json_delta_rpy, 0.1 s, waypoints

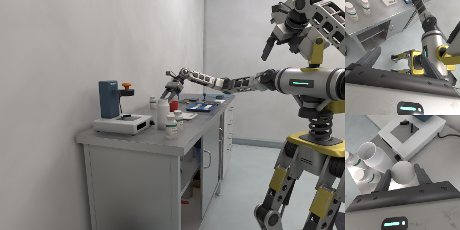R 505 -587 1050, 70 16 -70, 23 -97 0, 61. L 311 56 1289, -27 -70 -66, -96 15 23, 110. Camera 1023 721 1257, -39 -90 -21, -92 40 -2

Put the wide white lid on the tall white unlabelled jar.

{"right": {"position": {"x": -0.9, "y": 11.9, "z": 23.5}, "rotation": {"roll": 0.1, "pitch": 0.0, "yaw": 4.1}, "grip": 0.44}, "left": {"position": {"x": 0.1, "y": 0.0, "z": 0.0}}}
